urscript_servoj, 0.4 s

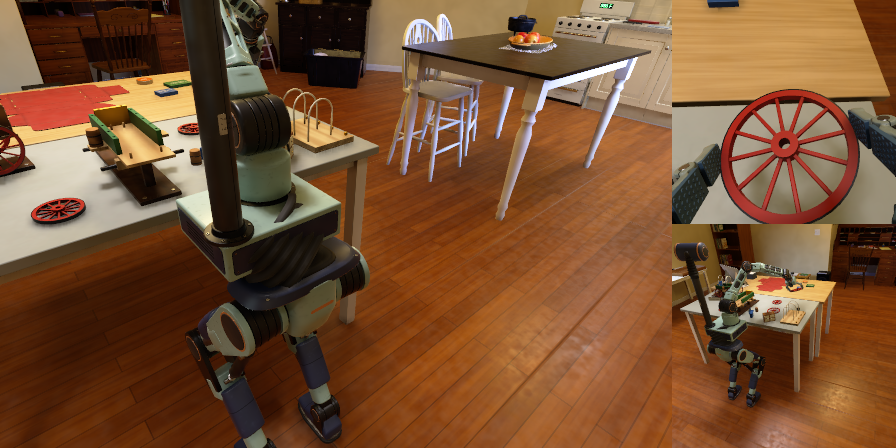R joints 4 46 -46 77 73 44 93, 712 -332 983, 66 -12 -74, 12 -96 26, 128. Torso joints 272. Base. Camera -664 394 1320, 63 -56 -54, -65 -76 3
servoj([0.0729, 0.7993, -0.7957, 1.3464, 1.2752, 0.7683, 1.6185])
rq_move(19)
set_torso([0.272])
set_base([0.000, 0.000, 0.0000])

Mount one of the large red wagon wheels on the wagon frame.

servoj([-0.3134, 0.6553, -1.0170, 1.5630, 0.9828, 0.6944, 1.7044])
rq_move(39)
set_torso([0.271])
